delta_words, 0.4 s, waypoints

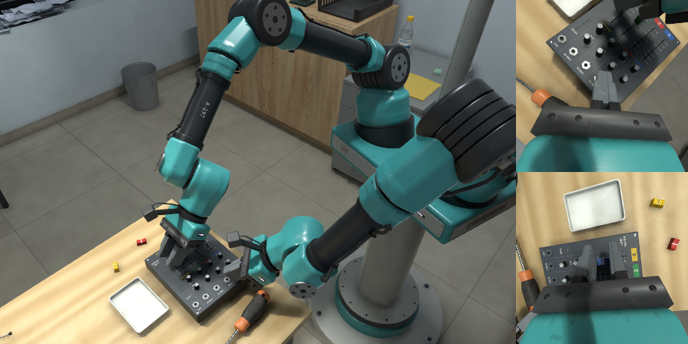R -196 732 563, -46 77 -45, -69 0 72, 23. L -57 752 532, -76 64 7, 10 0 100, 0. Camera 808, 0 65 76, 100 0 0

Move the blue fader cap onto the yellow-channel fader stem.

R left 2 down 6 near 1 tipaway 0 close 23 L down 7 tipright 1
